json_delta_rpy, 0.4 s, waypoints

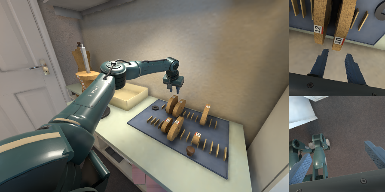R 300 -358 222, 0 0 -100, 0 -100 0, 110. L 697 338 159, 49 5 -87, -9 100 0, 35. Base. Head 42 26. Camera 97 61 429, 67 60 -44, 67 -74 0

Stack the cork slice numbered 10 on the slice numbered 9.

{"right": {"position": {"x": 0.1, "y": 0.2, "z": 0.0}}, "left": {"position": {"x": -2.6, "y": 0.4, "z": -47.4}}, "head": {"pan": -0.1, "tilt": 0.0}}
